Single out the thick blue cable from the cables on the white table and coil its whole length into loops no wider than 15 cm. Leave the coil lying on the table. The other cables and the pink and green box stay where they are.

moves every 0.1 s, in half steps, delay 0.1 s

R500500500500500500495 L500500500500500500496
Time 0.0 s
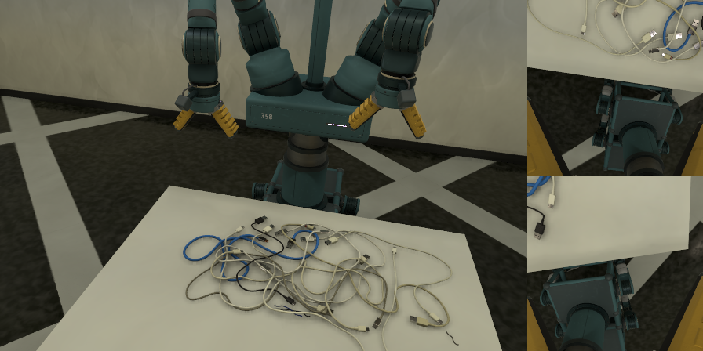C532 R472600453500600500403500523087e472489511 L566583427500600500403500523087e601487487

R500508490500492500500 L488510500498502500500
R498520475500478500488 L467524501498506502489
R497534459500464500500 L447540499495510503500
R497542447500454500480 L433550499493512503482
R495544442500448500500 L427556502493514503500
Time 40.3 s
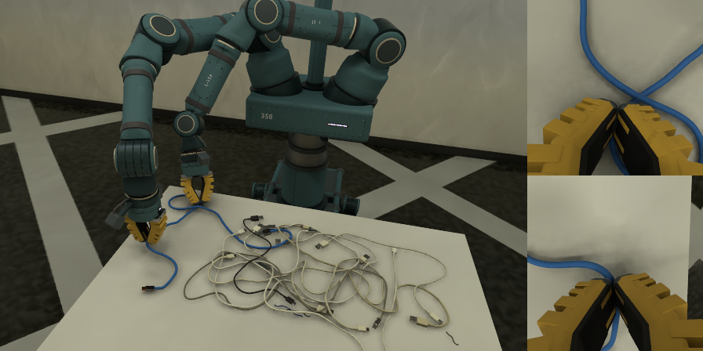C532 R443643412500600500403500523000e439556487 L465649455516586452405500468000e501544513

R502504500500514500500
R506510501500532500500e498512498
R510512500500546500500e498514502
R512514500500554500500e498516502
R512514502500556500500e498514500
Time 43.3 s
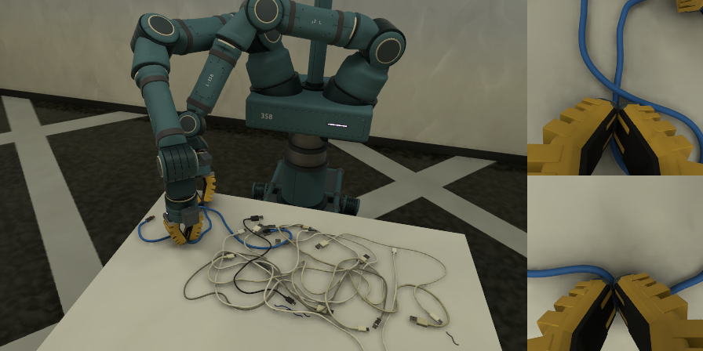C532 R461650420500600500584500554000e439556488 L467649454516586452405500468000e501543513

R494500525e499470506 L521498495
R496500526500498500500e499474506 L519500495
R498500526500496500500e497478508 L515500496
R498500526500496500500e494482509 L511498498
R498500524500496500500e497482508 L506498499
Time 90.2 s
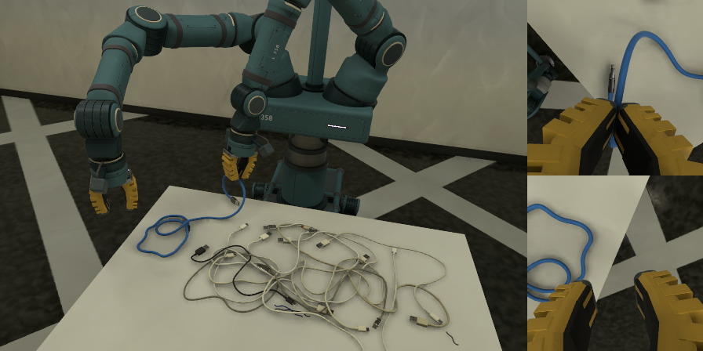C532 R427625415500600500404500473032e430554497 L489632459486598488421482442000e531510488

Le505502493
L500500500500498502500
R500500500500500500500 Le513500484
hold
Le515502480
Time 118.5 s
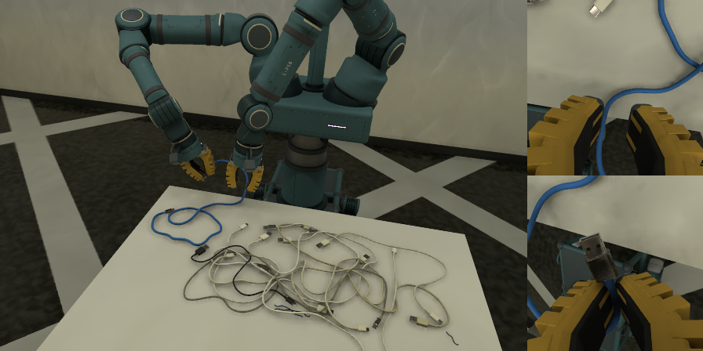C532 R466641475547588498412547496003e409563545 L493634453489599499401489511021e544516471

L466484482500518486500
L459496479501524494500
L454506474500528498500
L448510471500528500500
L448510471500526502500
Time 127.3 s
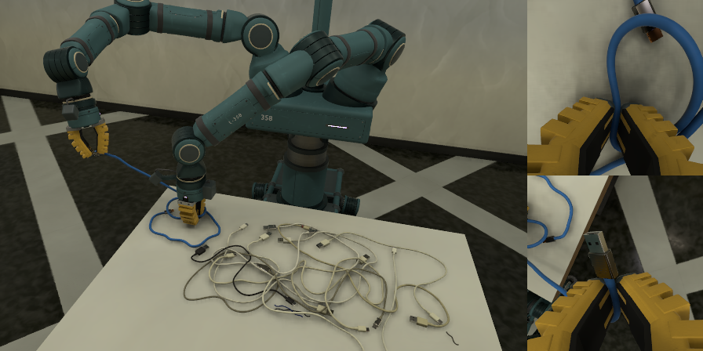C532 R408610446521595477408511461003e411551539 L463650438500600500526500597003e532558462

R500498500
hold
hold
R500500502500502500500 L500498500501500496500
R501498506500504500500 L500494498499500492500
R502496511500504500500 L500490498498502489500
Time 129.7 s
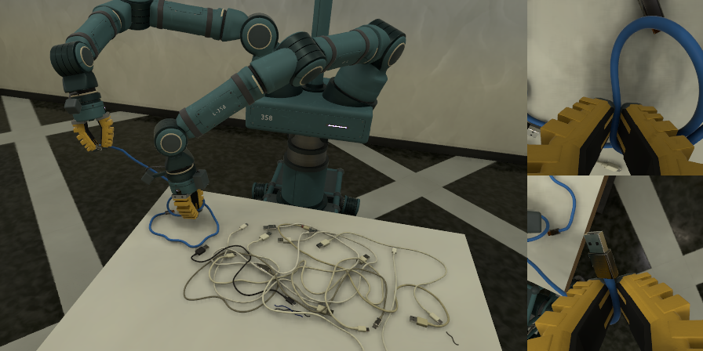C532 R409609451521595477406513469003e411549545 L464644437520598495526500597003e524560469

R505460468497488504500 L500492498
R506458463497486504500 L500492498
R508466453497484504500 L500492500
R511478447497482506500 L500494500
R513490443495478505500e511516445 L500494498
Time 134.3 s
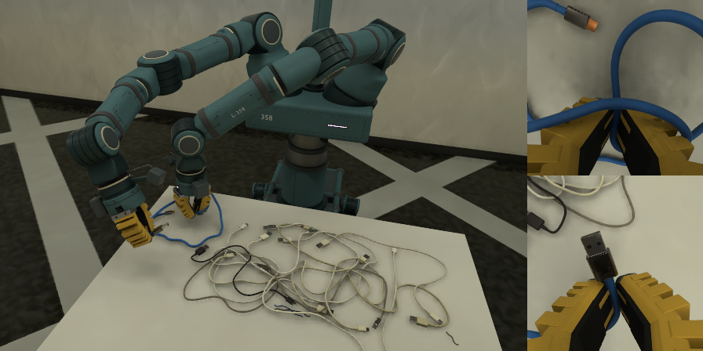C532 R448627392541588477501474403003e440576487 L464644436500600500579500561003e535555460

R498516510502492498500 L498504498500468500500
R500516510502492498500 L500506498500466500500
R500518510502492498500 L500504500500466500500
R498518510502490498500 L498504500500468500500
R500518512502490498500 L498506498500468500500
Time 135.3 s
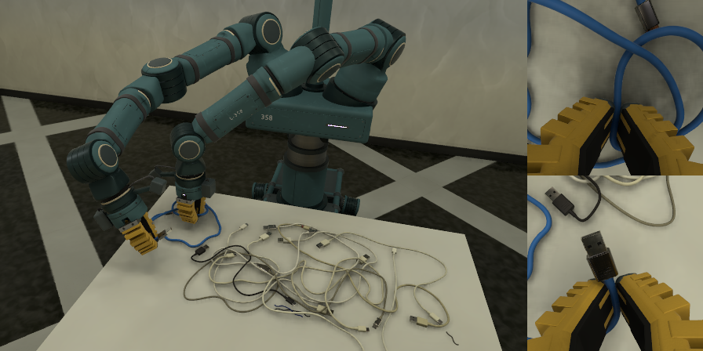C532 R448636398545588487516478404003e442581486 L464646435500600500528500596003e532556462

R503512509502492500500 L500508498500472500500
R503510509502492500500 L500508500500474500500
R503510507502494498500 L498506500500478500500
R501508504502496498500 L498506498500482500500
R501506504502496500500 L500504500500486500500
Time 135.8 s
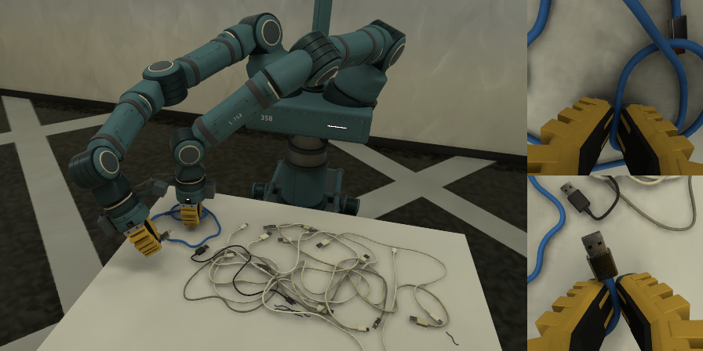C532 R449639400546588492523480405003e443583486 L464649435500600500503500600003e531558463

hold
L500500500
hold
hold
L500500500500500500513
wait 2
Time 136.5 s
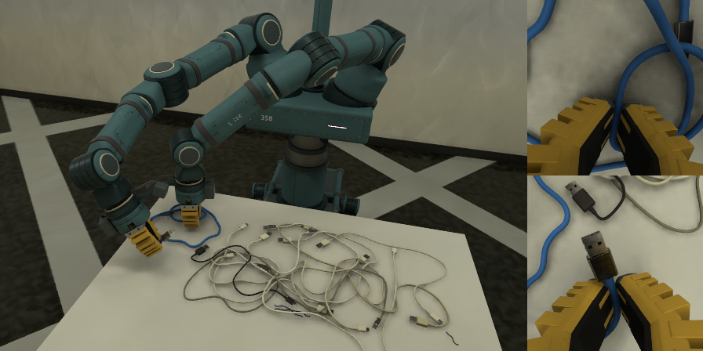C532 R449640401546588494524480405003e443583485 L463649435500600500497500600003e531558463

hold
hold
hold
hold
hold
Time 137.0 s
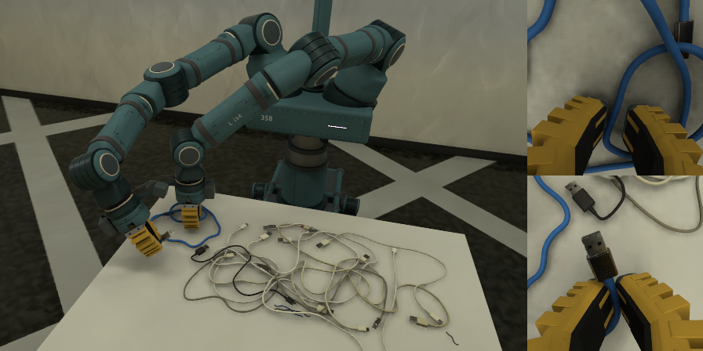C532 R449640401546588494524480405003e443583485 L463649435500600500497500600015e531558463

L500498500
L502484500
L506466501
L512450500499498504500
L521446497499494506500
L530448489497490508500
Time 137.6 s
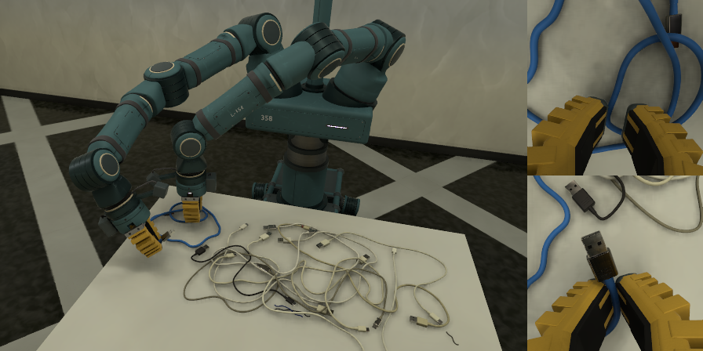C532 R449640401546588494524480405003e443583485 L465641435498600500496500600015e535548462

L539454484496488510500
L546464477496484510500
L552474470496478510500
L554478468497476508500
L552480470497478506503
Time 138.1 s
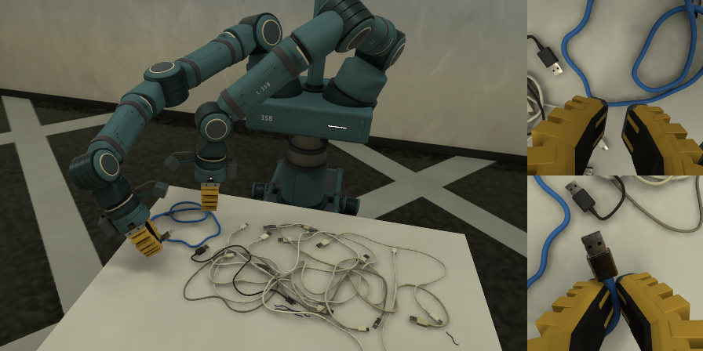C532 R449640401546588494524480405003e443583485 L477631429490599495480503598015e548534458

L545482473497480506500
L538486476497482506500
L530490481497486504500
L523490485498490502500
hold
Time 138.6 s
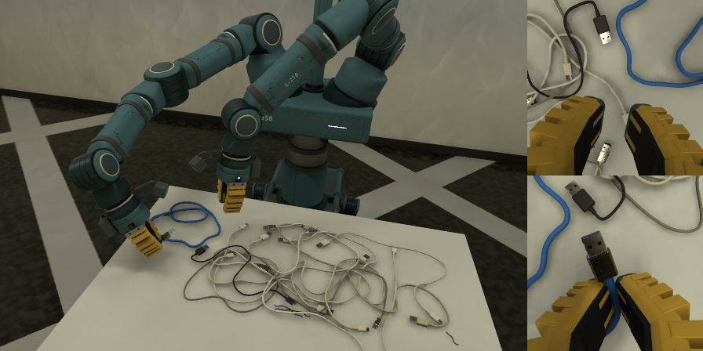C532 R449640401546588494524480405003e443583485 L487627423486599490465504593020e555528458

L505498497
hold
hold
R504504503499494506500
R507508505498486512500
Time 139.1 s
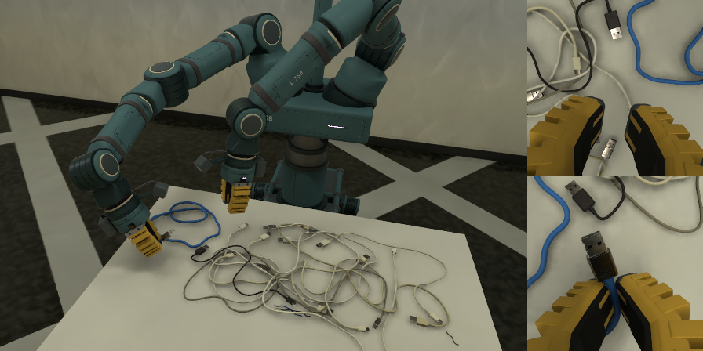C532 R449640401546589494525481405003e443583485 L489626422487599490463505593020e556527458

R509510508499482516500
R511512510499478520500
R513512510498476522500
R513512510498476522500
R513514510498476522500e498500500
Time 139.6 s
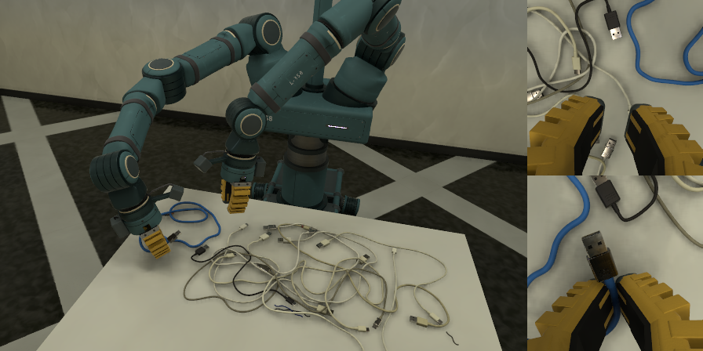C532 R452643403530595500546485412003e442581486 L489626422487599490463505593020e556527458

R513518508498478522500
R513520508498482522500
R511520506499486520500
R507518505499490516500
R505514505498492512517
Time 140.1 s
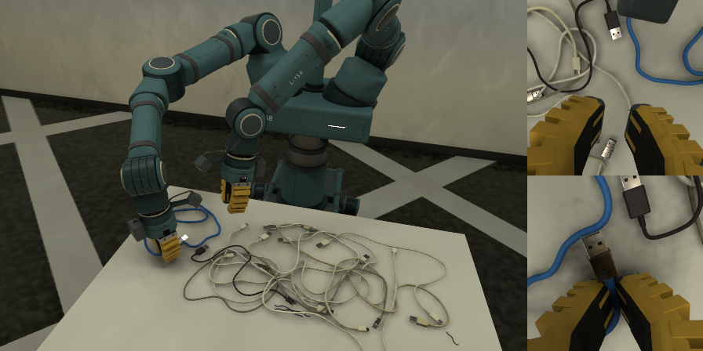C532 R455648405511599502562495422003e442580486 L489626422487599490463505593020e556527458

hold
hold
hold
hold
hold
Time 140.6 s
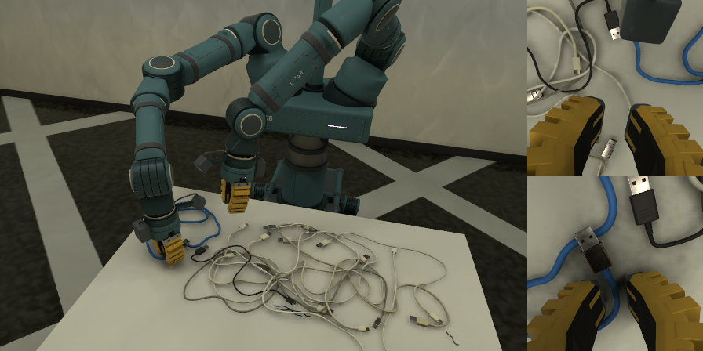C532 R455649406507600502564497423019e442580486 L489626422487599490463505593020e556527458

R500498500
R498482500
R494464501
R482456511500498498500
R466458523501496494500
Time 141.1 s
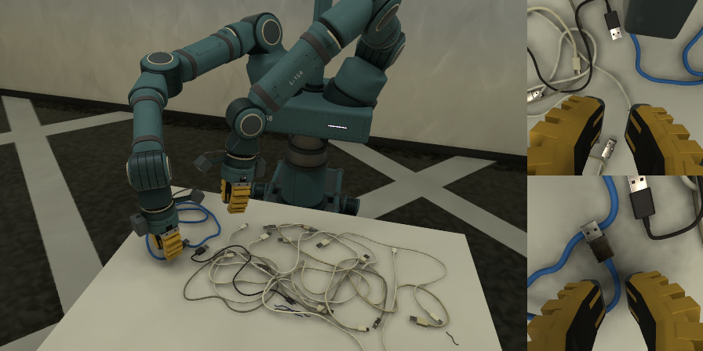C532 R454644406507600502564497423019e441577486 L489626422487599490463505593020e556527458

R450466530500494488500
R444476535500492486500e458498546
R441480539500492486500
R443482539500492486500
R448480534500492488500
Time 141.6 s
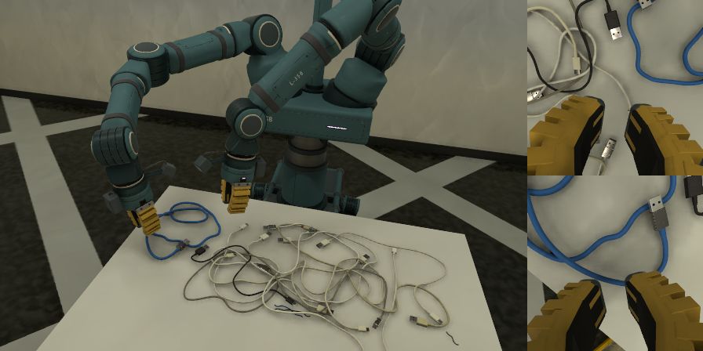C532 R439636416519598502569488428019e429573498 L489626422486599490463505593020e556528458

R454484531500494490500
R464488522499494492500
R473492516499496494500
R487496508
hold
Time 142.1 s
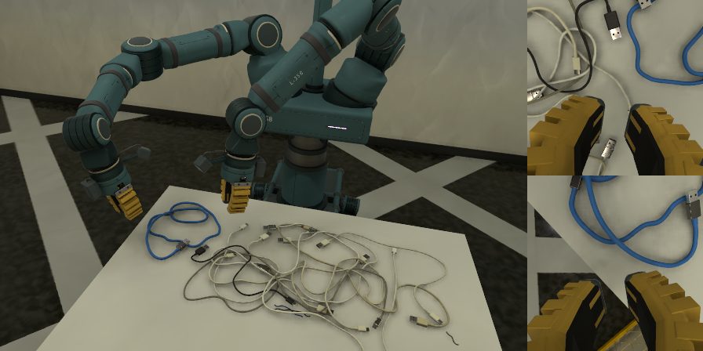C532 R430633422526597502571483431019e425572504 L489626422487599490463505593020e556528458

R500500500
hold
R502502502 L496502499500498502500
R506502513498498502500e489506516 L483508491499496504500
R508504526495498503497 L468514483499492504497
R510506538493498505500 L451520478499488506500
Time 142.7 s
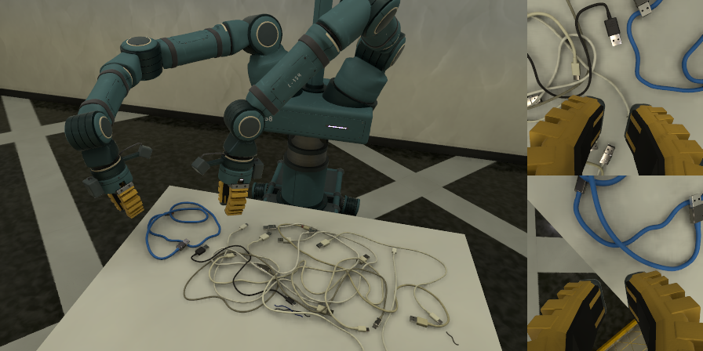C532 R431633424525597502571483432019e424573505 L487628420485598489461504592020e555529458

R511506542491496505500 L443524474499488506500
R513504543491496505500 L438526470499486508500
R512504536491498503500 L436526469497486508497
R510504528493498503500 L436526469496486510500
R507502521496498501500e490506525 L438526470496486510500
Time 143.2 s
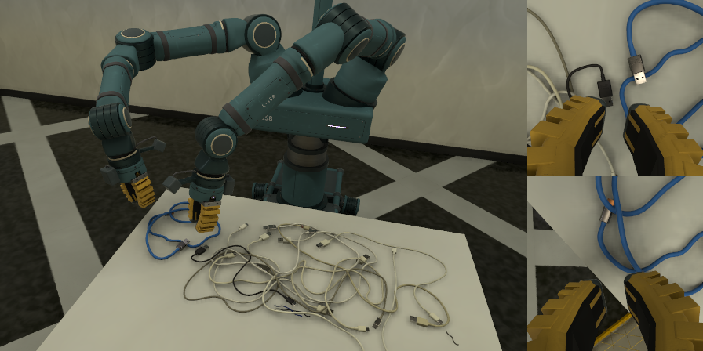C532 R434634434520598495574481435018e416571519 L470634413481597486449502586017e544543458

R504502511e496508513 L440530470499484508500
R501502504 L446534473499486508500
L461540479
L480544489498498502500
L489540492
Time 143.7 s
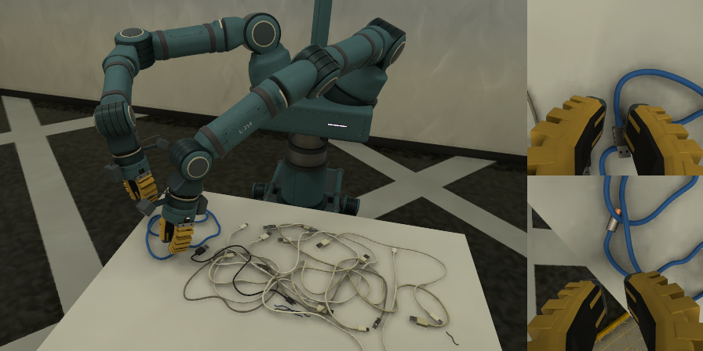C532 R435635437520598493574480436018e415571522 L457644406477596483440500580017e532565462

L493532495
L496522497
L498512500500500500483
L500508500
L500510500
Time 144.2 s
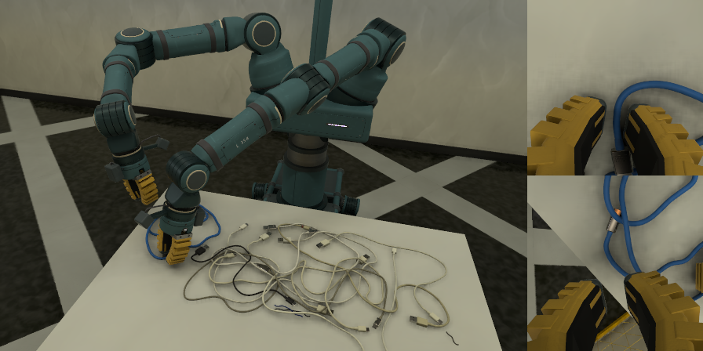C532 R435635437520598493574480436018e415571522 L456649405477596483440500580017e528577467

hold
L500512500
hold
hold
hold
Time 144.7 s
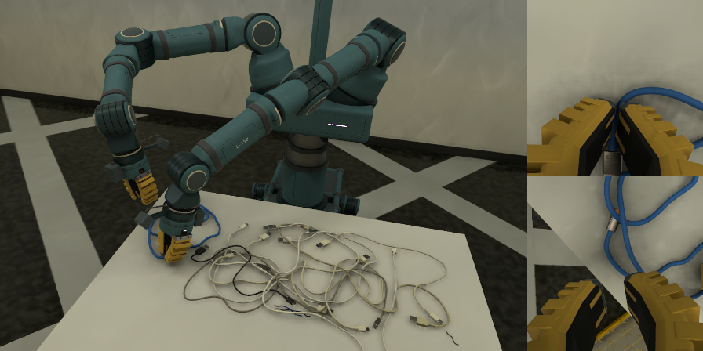C532 R435635437520598493574480436018e415571522 L456650405477596483440500580001e527578467

hold
hold
R498502498
hold
R498502498
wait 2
L500504502498500500510
L500500502496498497500
L500498502498496498500
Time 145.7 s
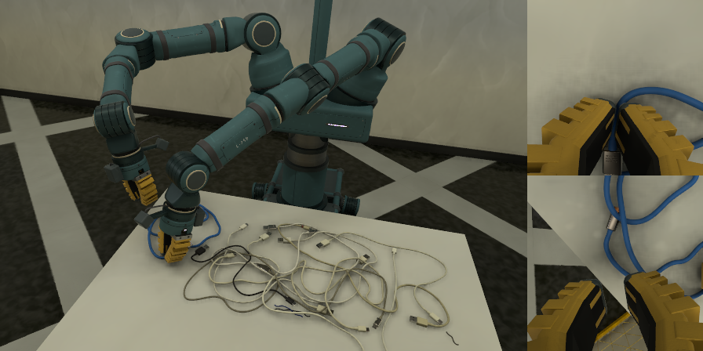C532 R435635436520598494574481436018e415571522 L456650405477596482440501580001e528577467

L500498502500494500500
L500498500502492502500
L500498500502490502500
L503500505504490499500
L507500509507490495500
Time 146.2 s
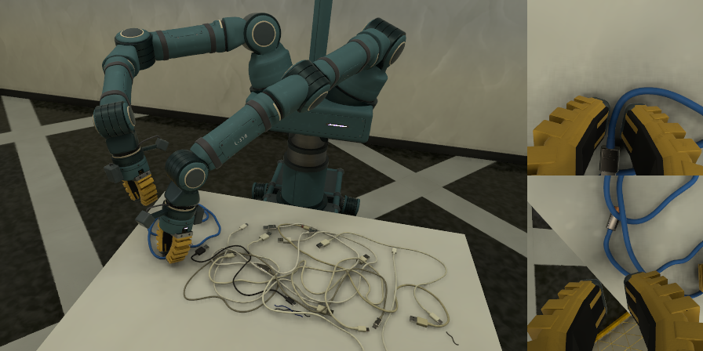C532 R435635436520598494574481436018e415571522 L456649406478596481434500575012e528575466

L510502514509488493500
L513502518511486494500
L513500518511486494500
L513500518511486492500
L513500518512486490500
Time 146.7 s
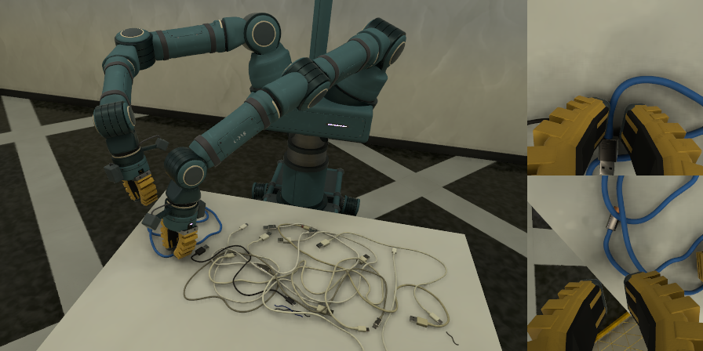C532 R435635436520598494574481436018e415571522 L459649410486598488426498567012e527573466

L513500518510488489500
L512500516510490491500
L510502516509492493500
L508502513507494495500
L507500509505496495500
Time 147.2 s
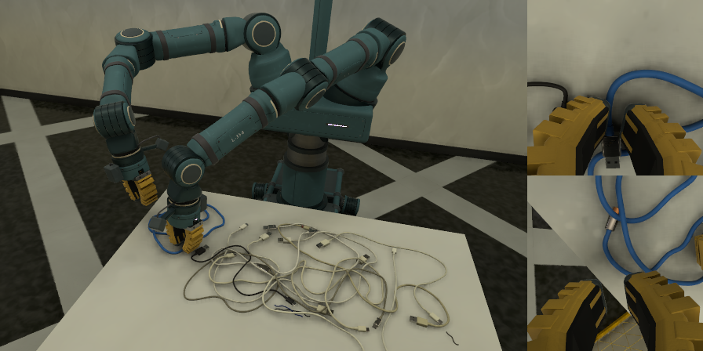C532 R435635436520598494574480436018e415571522 L462650414495600496419498559012e526574467

L503500505
hold
hold
L501502496498504502500
L499504494498510502500
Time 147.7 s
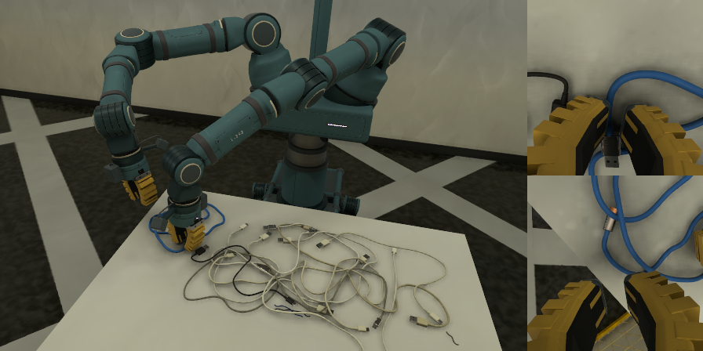C532 R435635436520598494574480436018e415571522 L463650415497600497419499558012e526574467

L499506494498508502500
L498508498500504502488
L500508500500500500500
L500510500
hold
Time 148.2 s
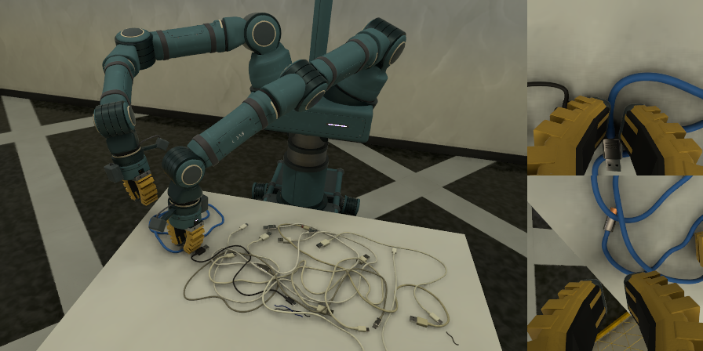C532 R435635436520598493574480436018e415571522 L463650414496600496421499562007e526575468

hold
L500512502
hold
hold
L500510502
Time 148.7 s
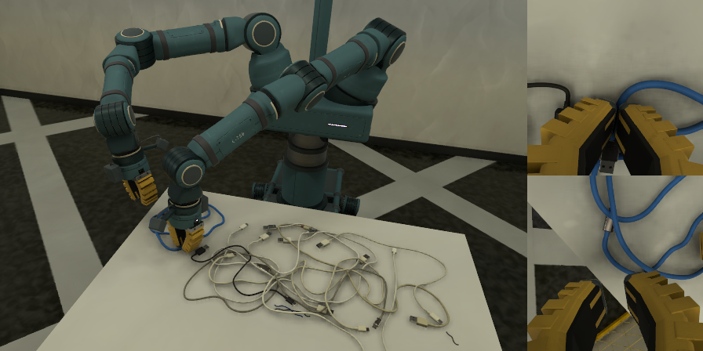C532 R435635437520598493574480436018e415571522 L463650414495600496421499562001e526575468

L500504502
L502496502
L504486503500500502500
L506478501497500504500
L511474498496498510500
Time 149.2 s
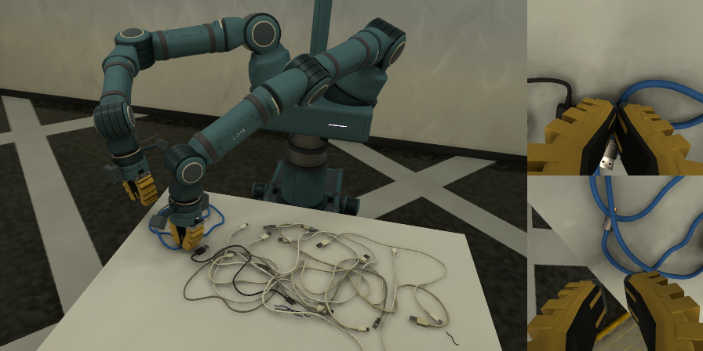C532 R435635436520598494574480436018e415571522 L463647414494600495421498562000e528568465

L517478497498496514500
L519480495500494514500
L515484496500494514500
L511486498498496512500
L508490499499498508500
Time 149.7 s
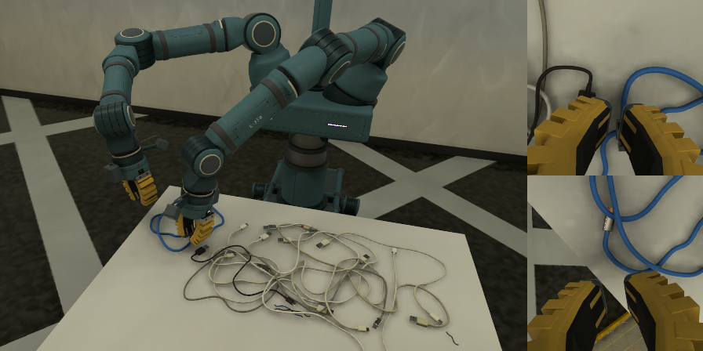C532 R435635436520598494574480436018e415571522 L467642413482598493419490558000e537554459

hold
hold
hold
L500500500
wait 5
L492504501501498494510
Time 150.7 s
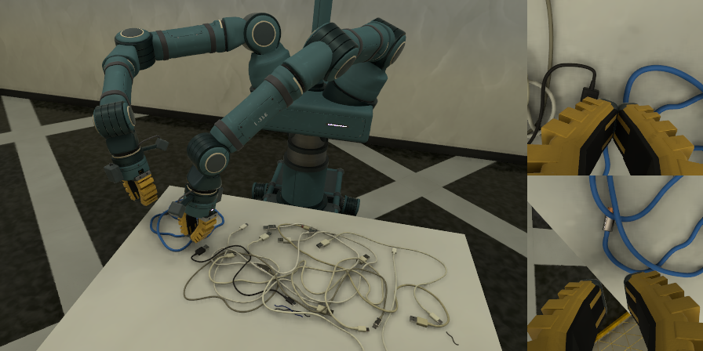C532 R435635436520598494574480436018e415571522 L468642413481598492419489558000e539553458

L486506500502496490511
L484508501502496488500
L484508501502496486515
L486508500502498488500
L488508500501498492500
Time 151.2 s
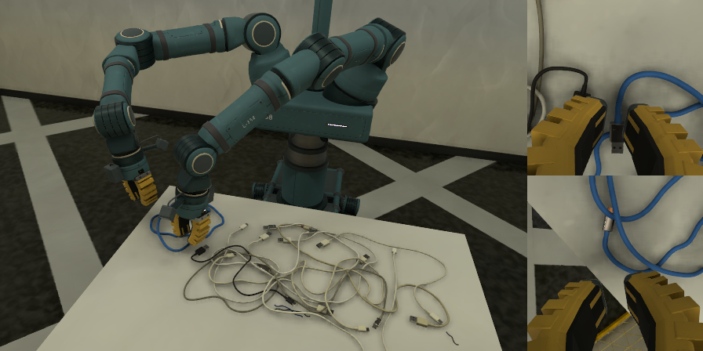C532 R435635436520598494574481436018e415571522 L464643413491599494417496555017e530562463

L494514501501498496500
L500520500
L500520500
L498518500500500500496
L495512503
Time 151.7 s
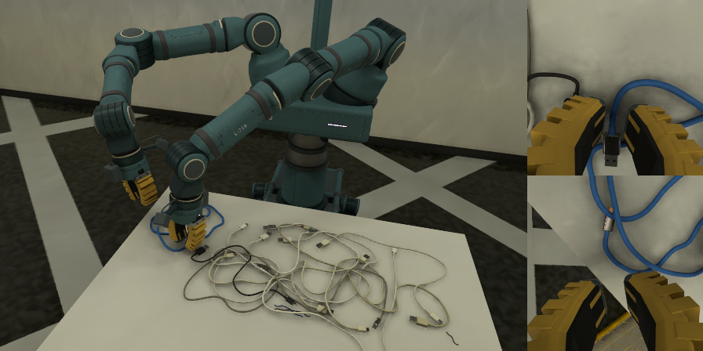C532 R435635436520598494574481436018e415571522 L463647414493600494416498555017e528568465

L493506505500500498500
L493508507
L493508507502500500497
L497510504
L500514502500500500493
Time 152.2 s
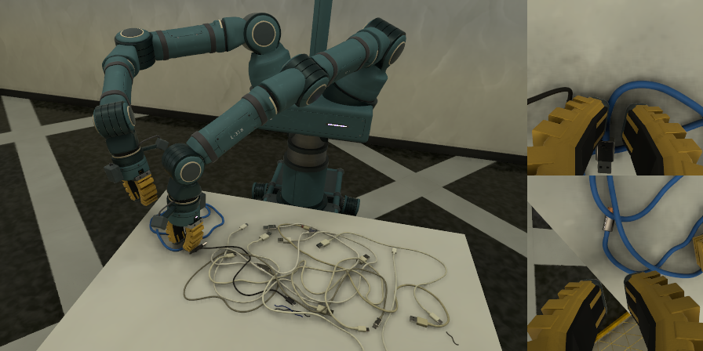C532 R435635436520598494574481436018e415571522 L462649415494600495416498554013e526572467

L500516502500500500493
L502516500
hold
L500516502
hold
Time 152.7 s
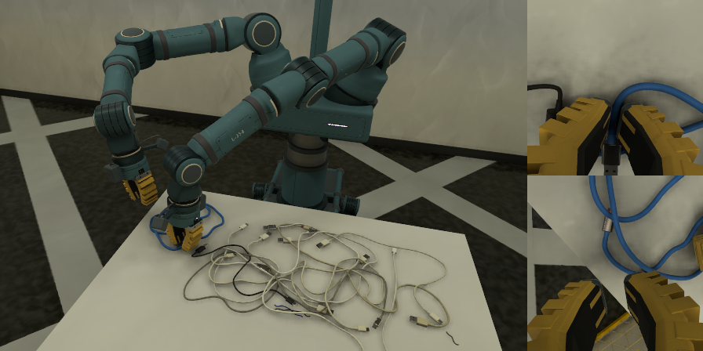C532 R435635437520598493574481436018e415571522 L462650415493600496416497554007e526573467

hold
hold
hold
hold
hold
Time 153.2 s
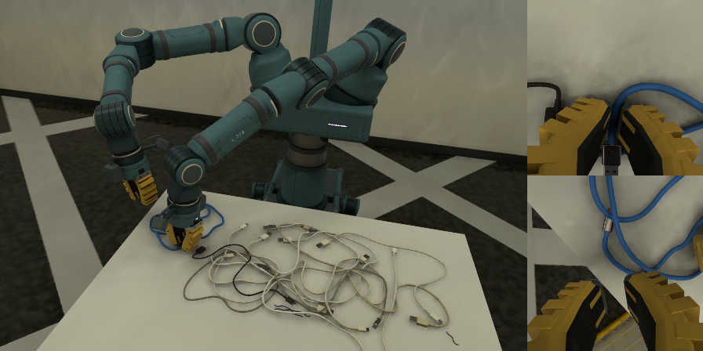C532 R435635437520598493574480436018e415571522 L462650415493600496416497555007e526573467

hold
hold
hold
hold
hold
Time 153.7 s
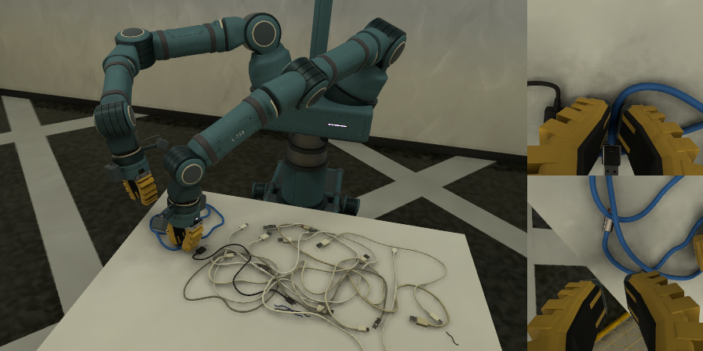C532 R435635437520598493574480436018e415571522 L462650415493600496416497555007e526573467

hold
hold
L500512502
L500510502
hold
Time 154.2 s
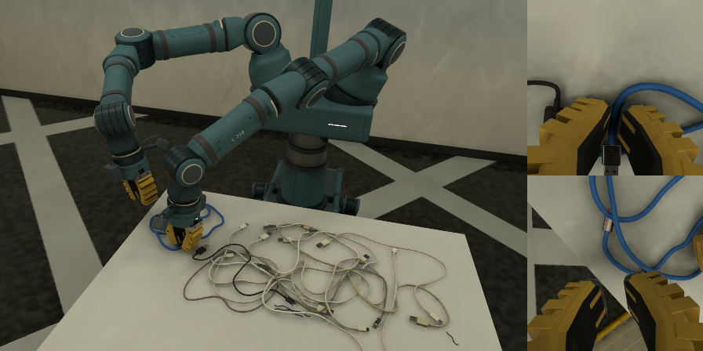C532 R435635437520598493574480436018e415571522 L462650415493600496416497555007e526573467

hold
hold
L500506502498500498505
L500500502
L502500502
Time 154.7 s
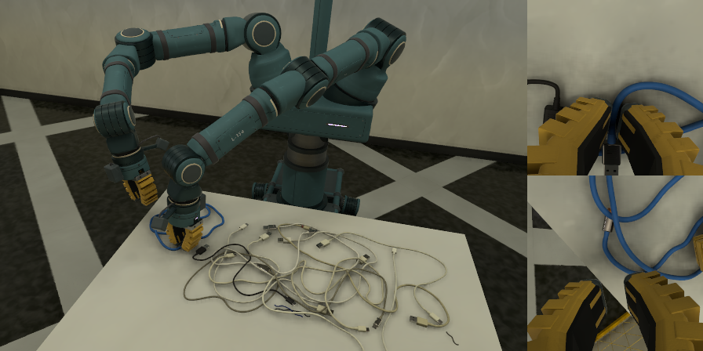C532 R435635436520598494574480436018e415571522 L461649415493600496416497554007e526573467

hold
L504502503
L505504507500498498500
L508504511503496496500
L512504514503494496500
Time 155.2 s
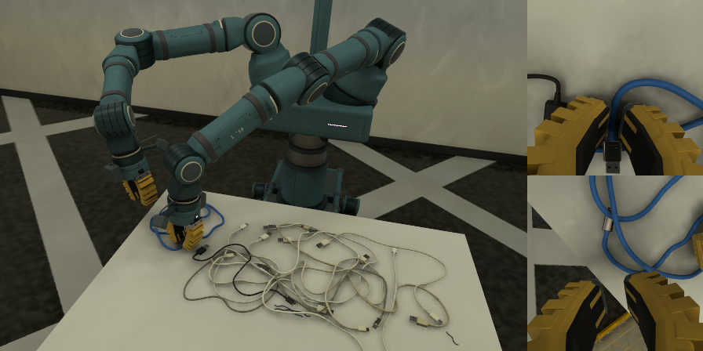C532 R435635436520598494574480436018e415571522 L462649416494600495416498554010e527570466

L512504516503494496500
L512504516503494494500
L512504516505494495500
L510504514505496497500
L510504512503496496500
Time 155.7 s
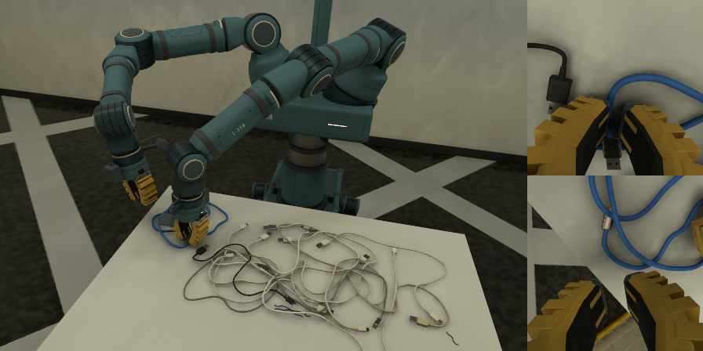C532 R435635436520598494574480436018e415571522 L465649419498600498413499549010e528565465

L508504511503496496500
L506504511
L507504509500498498500
L505504505500498498500
hold
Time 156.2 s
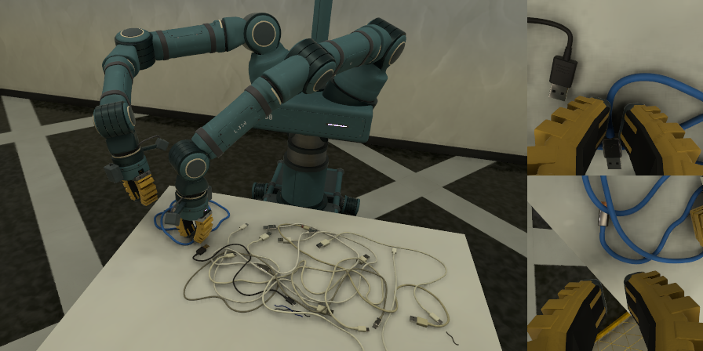C532 R435635436520598494574480436018e415571522 L467649422499600500411500546011e529562464

hold
hold
L502500498500500498511
L503498496500502498500
L503494494500508500500
